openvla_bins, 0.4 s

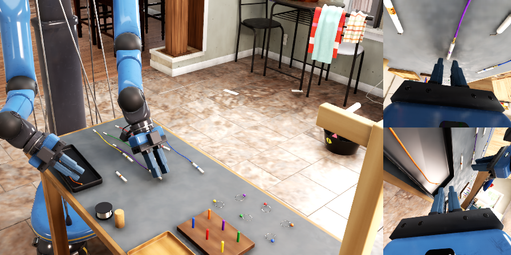R -316 127 1162, 78 60 17, 60 -80 4, 12. L -90 126 1212, 37 93 3, 73 -31 62, 22. Camera 719, 3 -88 -48

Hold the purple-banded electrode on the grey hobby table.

139 111 124 128 127 127 54 128 134 132 128 128 128 0
